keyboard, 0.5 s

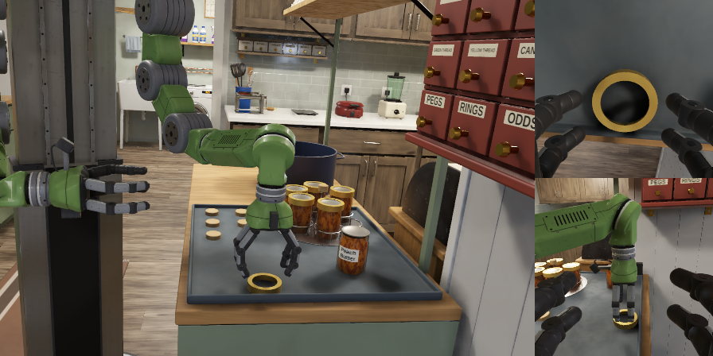R -214 249 782, 96 0 27, 27 0 -96, 81, tips 18 -48 146, 18 48 146, -18 48 146, -18 -49 147. L 24 427 851, 0 100 0, 98 0 20, 72, tips 18 44 146, 18 -44 147, -18 -44 147, -18 44 147. Base. Camera 485, 2 27 96, 100 -7 0

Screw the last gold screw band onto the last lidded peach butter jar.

R> x1 L> d1 f19 w1 e2 x1
